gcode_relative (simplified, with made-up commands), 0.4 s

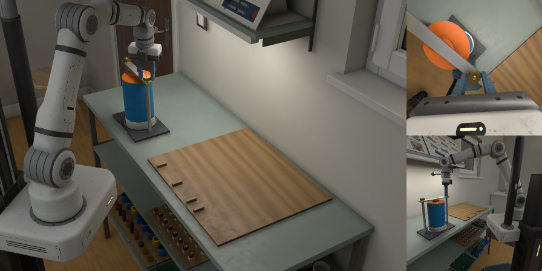R 150 558 258, 0 1 -100, 100 3 0, 35. Base. Camera 764 -1030 1099, -20 81 -54, 97 25 0

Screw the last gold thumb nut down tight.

G91 G1 X-4.8 Y-5.6 Z44.9
